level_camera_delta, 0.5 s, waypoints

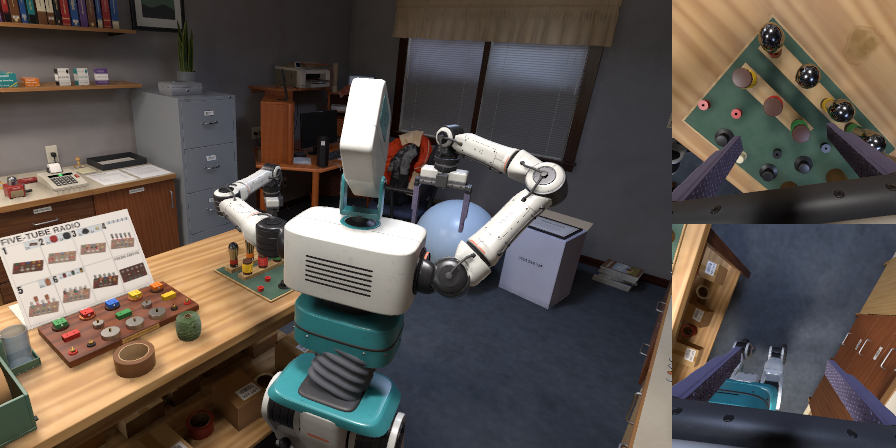R 327 478 1235, 0 100 0, 92 0 -39, 128. L -222 723 1655, 0 100 0, -22 0 98, 128. Base. Camera 884, 2 37 93, 100 -5 0

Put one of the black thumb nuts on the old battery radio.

R501500500500500500500 L500500500500500500500 B606499485
